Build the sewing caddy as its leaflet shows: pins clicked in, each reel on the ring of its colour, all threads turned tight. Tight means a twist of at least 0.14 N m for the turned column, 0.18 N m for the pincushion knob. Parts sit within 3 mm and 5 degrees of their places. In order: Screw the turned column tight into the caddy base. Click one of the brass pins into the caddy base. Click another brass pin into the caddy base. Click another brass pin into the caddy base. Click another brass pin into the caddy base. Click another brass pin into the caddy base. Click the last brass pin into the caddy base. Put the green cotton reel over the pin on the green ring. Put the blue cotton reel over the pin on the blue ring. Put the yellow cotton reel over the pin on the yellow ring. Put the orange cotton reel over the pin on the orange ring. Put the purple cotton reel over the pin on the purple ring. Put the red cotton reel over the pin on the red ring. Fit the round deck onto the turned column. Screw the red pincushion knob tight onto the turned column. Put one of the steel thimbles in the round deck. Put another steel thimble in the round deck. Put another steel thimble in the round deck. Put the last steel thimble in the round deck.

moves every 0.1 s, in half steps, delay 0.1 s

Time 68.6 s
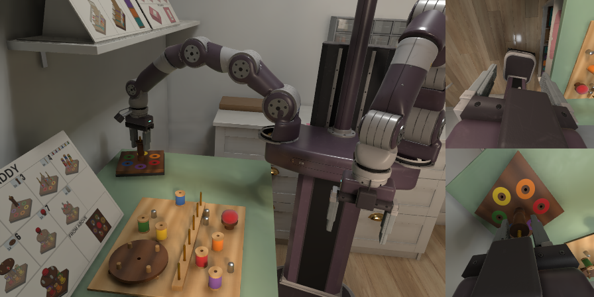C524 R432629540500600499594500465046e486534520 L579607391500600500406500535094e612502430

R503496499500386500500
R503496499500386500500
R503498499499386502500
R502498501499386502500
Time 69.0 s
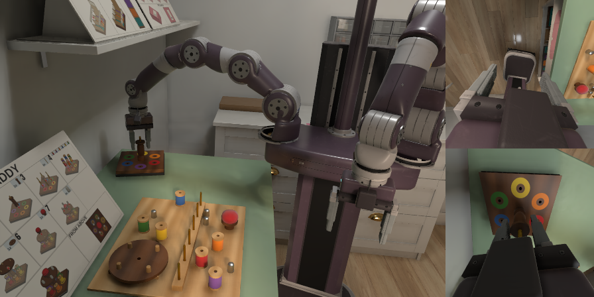C524 R432629540501600499589500546046e486534520 L579607391500600500406500535094e612502430

R502498501502388501500
R502498501502388501500
R503498499500386500500
R503498499500386500500
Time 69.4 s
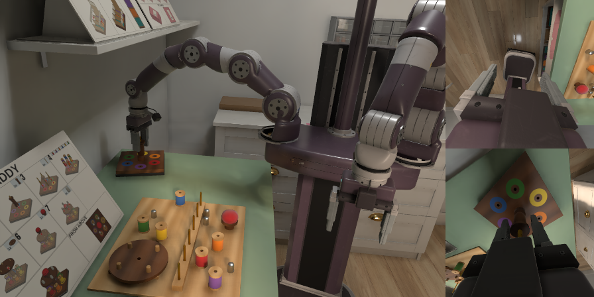C524 R432629540500600499515501599046e486534520 L579607391500600500406500535094e612502430

R503498499501388503500
R502498501501388503500
R502498501502386501500
R502498501500386500500
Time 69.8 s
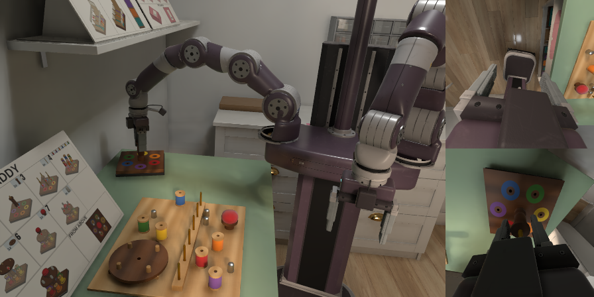C524 R432629540500600499437501578046e486534520 L579607391500600500406500535094e612502430

R503498499500388500500e494496501 Le500502500
R503498499502386501500
R503498499501386503500
R502496501499392502500
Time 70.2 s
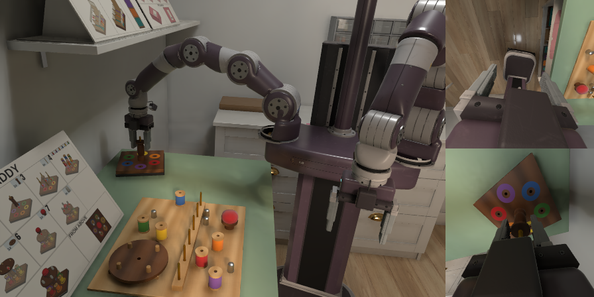C524 R432629540500600499400500505046e486533520 L579607391500600500406500535094e613502430

R502496501500404500500
R502498501502440501500
R503498499502478501500
R503498499
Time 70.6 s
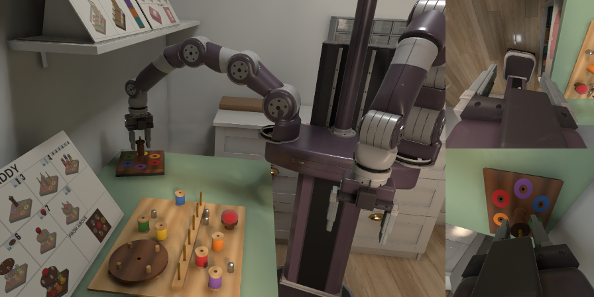C524 R432629540500600499412500452046e486533520 L579607391500600500406500535094e613502430

R501498498500500500460
R500498500499500502460
R502498501499500502462
hold
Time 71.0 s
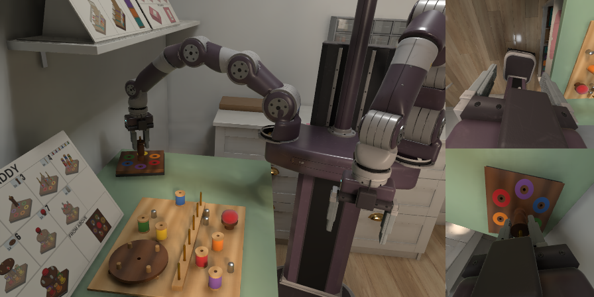C524 R432629540500600499413500450035e486533520 L579607391500600500406500535094e613502430

R502498501500508500500
R502498501500546500500
R502498501500586500500
R502498501500606500500
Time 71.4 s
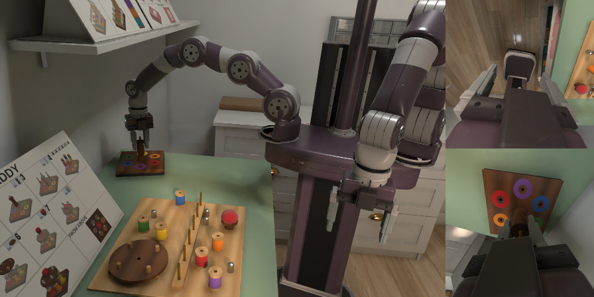C524 R432629540500600500407500463035e486533520 L579607391500600500406500535094e613502430

R502498501498612499500
R502498501498614499500
R504498500498614499500
R504498500498612499500
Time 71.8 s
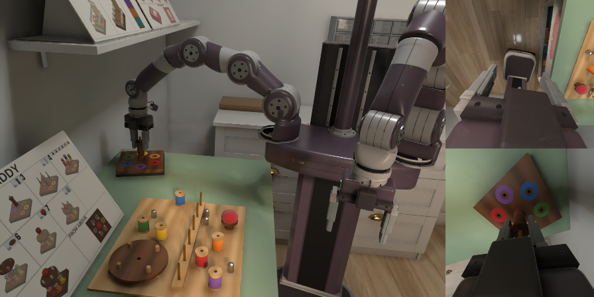C524 R431629540500600499409500541035e486533520 L579607391500600500406500535094e613502430

R504498500498612499500
R504498500498612499500
R504498500498608499500
R504498500498594499500
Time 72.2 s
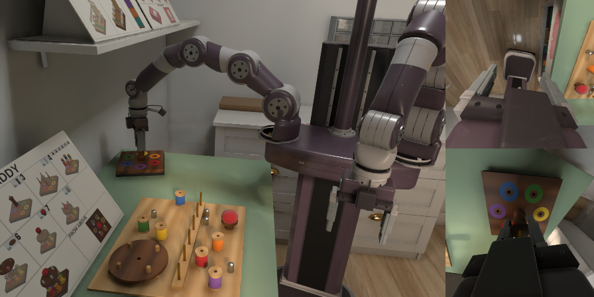C524 R431629540500600500478500597035e486533520 L579607391500600500406500535094e613502430

R504498500498576499500
R503498499498558499500
R503498499498544499500
R502498501499526502500
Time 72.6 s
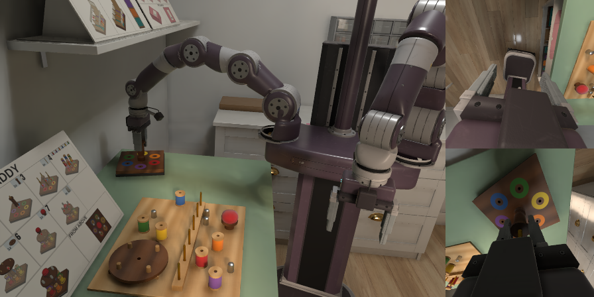C524 R432629540501600500527500596036e486533520 L579607391500600500406500535094e613502430

hold
hold
hold
R503498499500502500526
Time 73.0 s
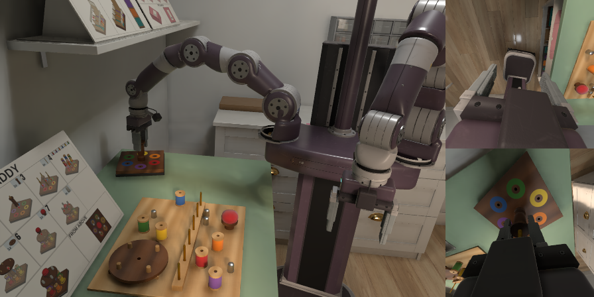C524 R432629540500600500534501594035e486533520 L579607391500600500406500535094e613502430

hold
hold
hold
R502492501
R502480501
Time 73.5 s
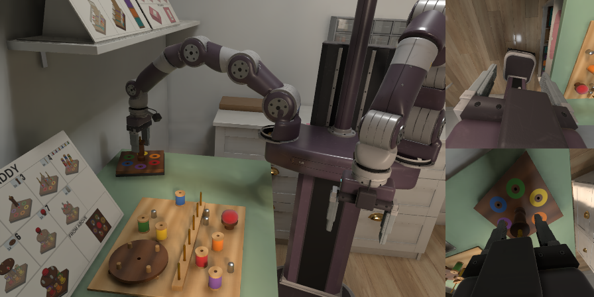C524 R432629540500600500534500594061e486533520 L579607391500600500406500535094e613502430

R506476499
R513480494
R526486485
R542488477
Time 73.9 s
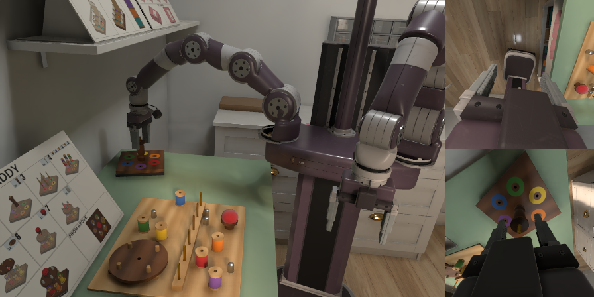C524 R433626539500600500535500594061e488528519 L579607391500600500406500535094e613502430

R555488456
R556490431500500500500
R552492412501500503460
R546494399501500503460
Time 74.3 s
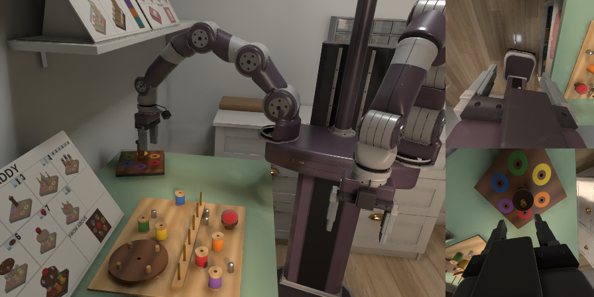C524 R443624530499600500535500594061e493521514 L579607391500600500406500535094e613502430

R541494391500500500461
R537494391500500500500
R535496390499500502500
R533496389
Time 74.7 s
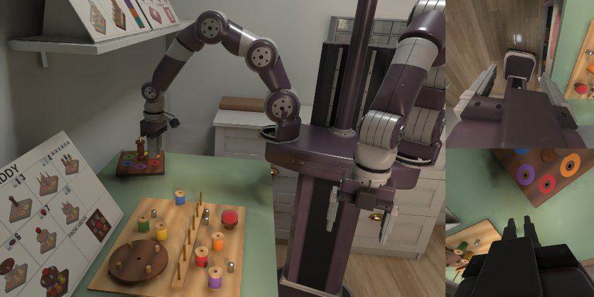C524 R451623509497600501535500594020e499513502 L579607391500600500406500535094e612502430

R533496389499500502500
R533496389
R533498389499500502500
R533498389499500502500
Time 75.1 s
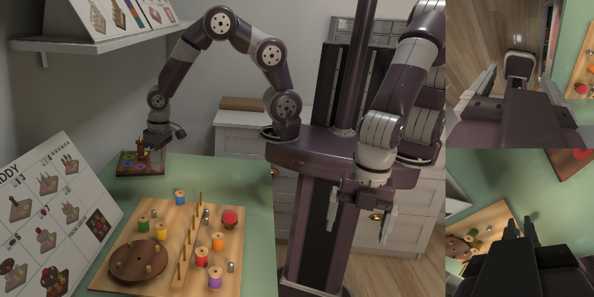C524 R459622483495600502535499594020e504509486 L579607391500600500406500535094e612502430

R533498389499500502500
R532498388499500502500
R533498386499500502500
R533498389498500503500
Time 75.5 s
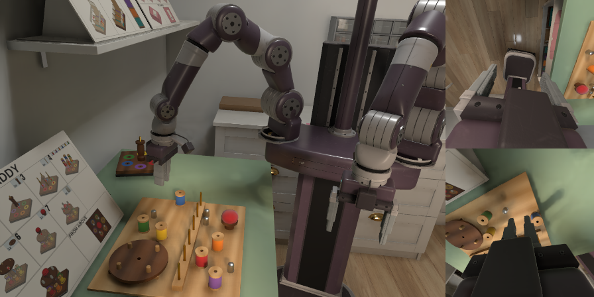C524 R465622463494600503535499594020e508509477 L579607391500600500406500535094e612502430

R533500389
R533500389499500502500
R534500387499500502500
R534502387499500502500
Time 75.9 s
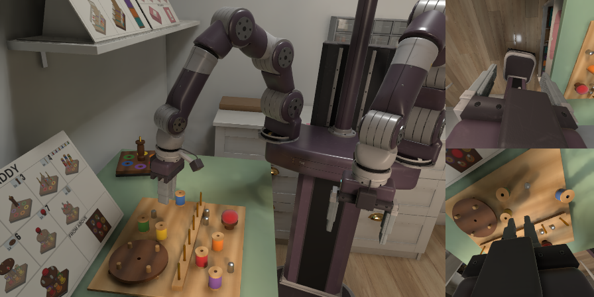C524 R473623437492600504535499594020e513512461 L579607391500600500406500535094e612502430

R533502389
R533504389499500502500
R533504389
R533506389499500502500
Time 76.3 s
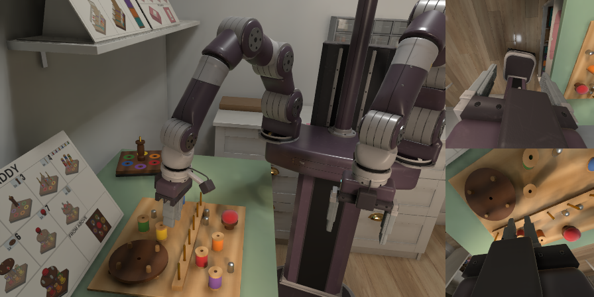C524 R479624417490599505535499594020e516517451 L579607391500600500406500535094e613502430

R531506400
R526506420
R517506445496498502500
R510508469
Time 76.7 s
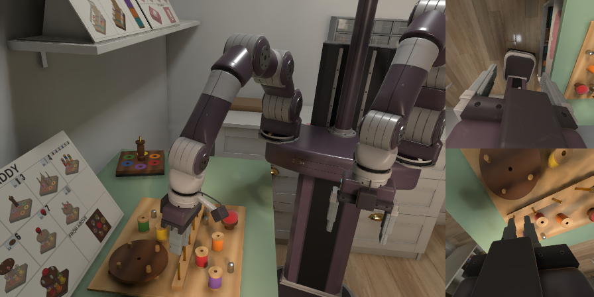C524 R485626395490599505536499593020e520526438 L579607391500600500406500535094e613502430

R504508486
R502506497500500500500
hold
hold
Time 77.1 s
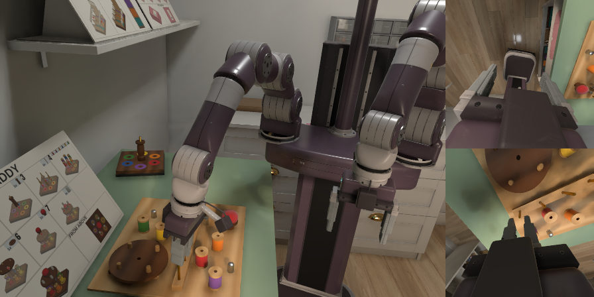C524 R486627392489599505535499594020e520527437 L579607391500600500406500535094e613502430

hold
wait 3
R501500503
hold
hold
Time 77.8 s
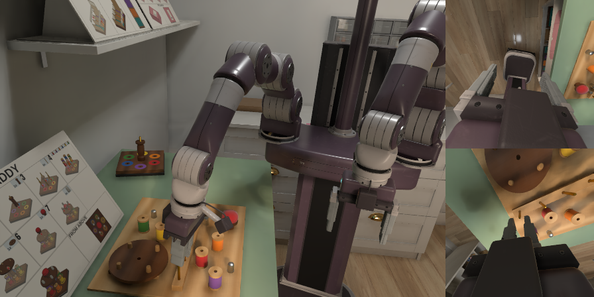C524 R486628392489599504535500594020e520527437 L579607391500600500406500535094e613502430

hold
R498506503500502500500
R495516504
R495530504500502500500
R496538502
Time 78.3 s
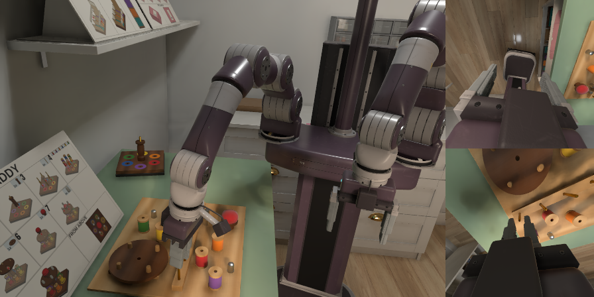C524 R485630393489599505536500593020e519529437 L579607391500600500406500535094e613502430

R499534502
R502524501499500502500
hold
R502502501
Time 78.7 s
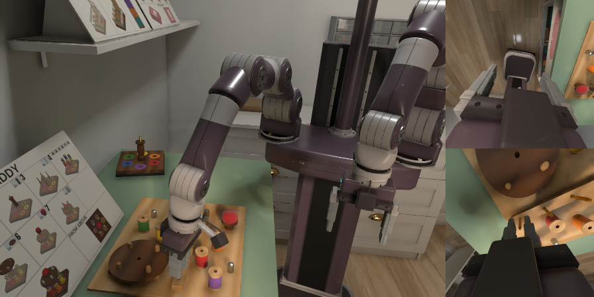C524 R485637393489599505536500593020e518534435 L579607391500600500406500535094e613502430

hold
R502498501500500500479
hold
hold
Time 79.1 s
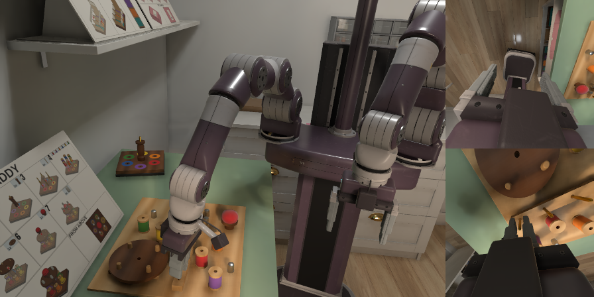C524 R485637393489599505536500593005e518534435 L579607391500600500406500535094e613502430

hold
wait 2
R502484501
R502472501
R502466501
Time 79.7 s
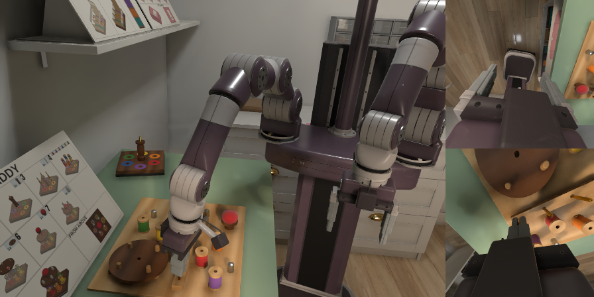C524 R484635393489599505536500593004e518532436 L579607391500600500406500535094e613502430

R501468506
R495476516
R487484532
R474482557
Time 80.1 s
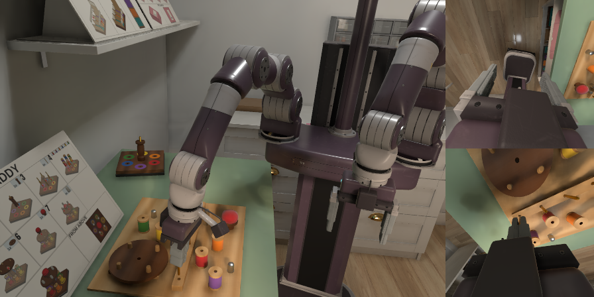C524 R484630394489599505536500593004e518529437 L579607391500600500406500535094e613502430

R463480578
R458478591
R455478599
R453480603
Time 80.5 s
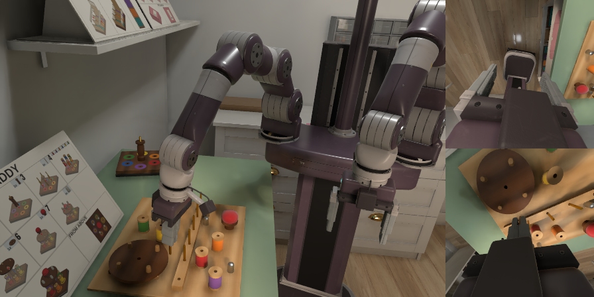C524 R475626411489599504536500593004e514520449 L579607391500600500406500535094e613502430

R453482603
R453484603502500501500
R455486604
R455490604
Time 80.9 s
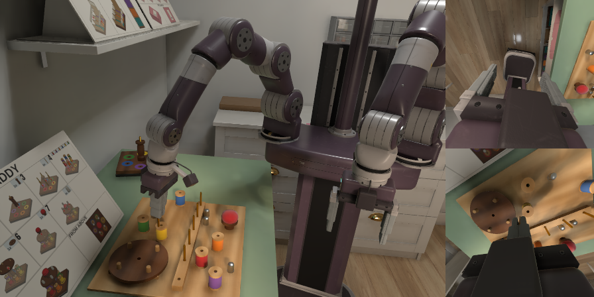C524 R466623429489599504536500593004e510516458 L579607391500600500406500535094e613502430

R454492605
R454494605
R455496604
R455496604502500501500
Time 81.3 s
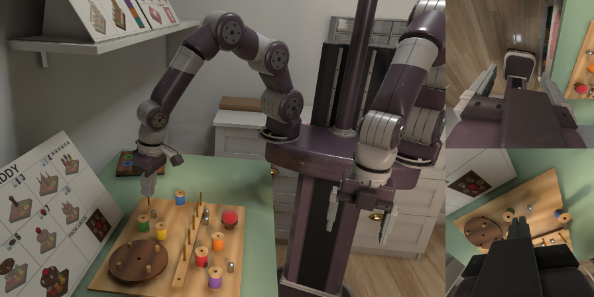C524 R455622453489599504536501593004e503513473 L579607391500600500406500535094e613502430

R455496606
R455498606
R457498605
R457498605502498501500
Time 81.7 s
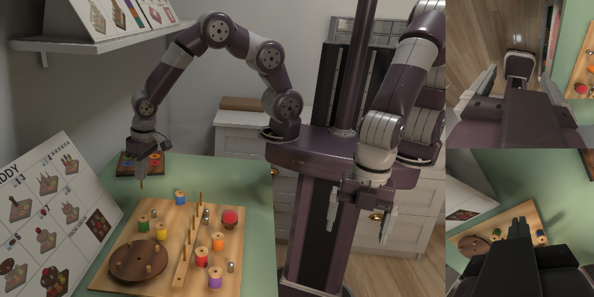C524 R445622475489599503536501593004e498514485 L579607391500600500406500535094e613502430

R457500605
R455500606
R455500606
R458500606
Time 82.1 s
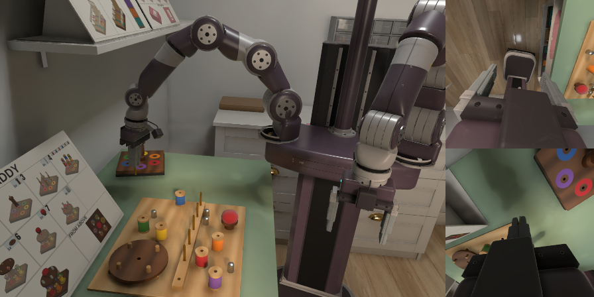C524 R435622497489599503535501594004e492519496 L579607391500600500406500535094e613502430

R458502606
R458502606
R460504607
R463508606
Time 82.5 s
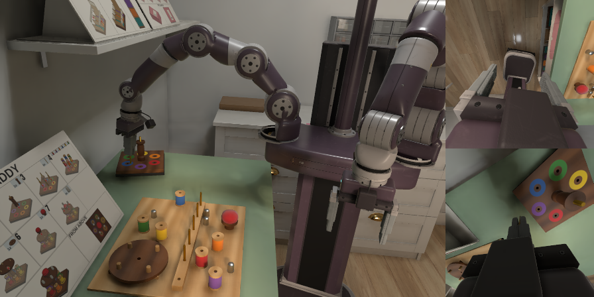C524 R426623518489599503535501594004e487526508 L579607391500600500406500535094e613502430

R467512604
R476518593
R484522579
R491518556
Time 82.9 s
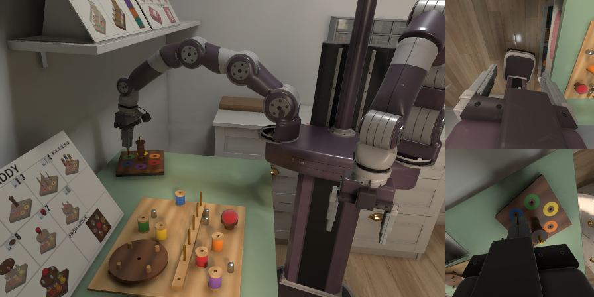C524 R419627539490599503535500594004e483538519 L579607391500600500406500535094e613502430

R495512535
R497508517
R500506507
R502502501
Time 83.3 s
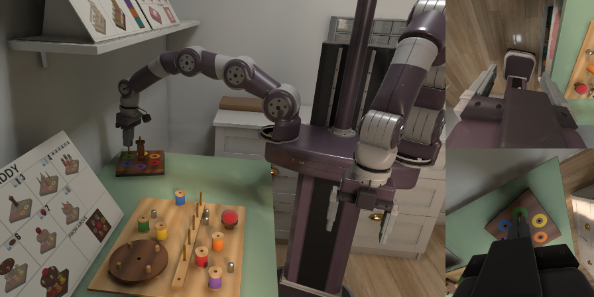C524 R418630545489599504535500594005e482542521 L579607391500600500406500535094e613502430

hold
hold
hold
hold
hold
R503498499
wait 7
R501504498
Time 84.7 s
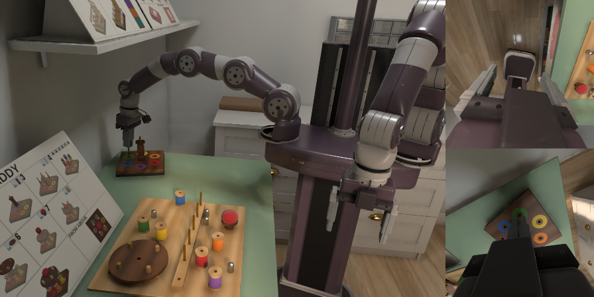C524 R418630545489599504535500594005e482542521 L579607391500600500406500535094e613502430

R500510500
R500512500
R502510501
R503508499
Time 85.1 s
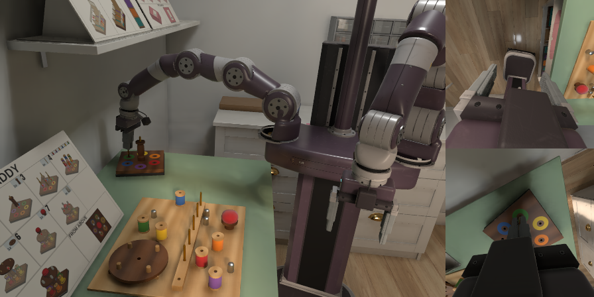C524 R417633545489599504535500594005e482544521 L579607391500600500406500535094e613502430

R503506499
hold
hold
hold
R502508501
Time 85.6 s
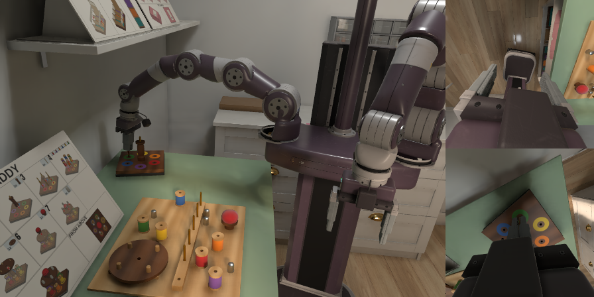C524 R417634545489599504535500594005e482544521 L579607391500600500406500535094e613502430

R502514501
R503518499
R503518499
R501518498
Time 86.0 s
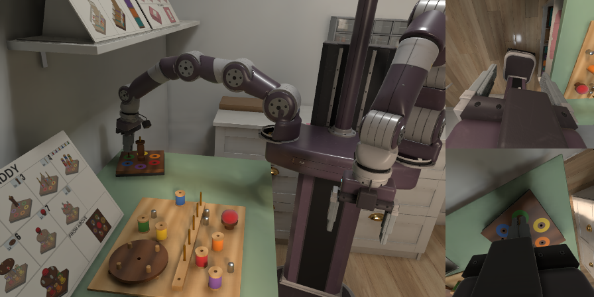C524 R418635545488599504535500594005e481545521 L579607391500600500406500535094e613502430

hold
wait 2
R503510499
R502512501
hold
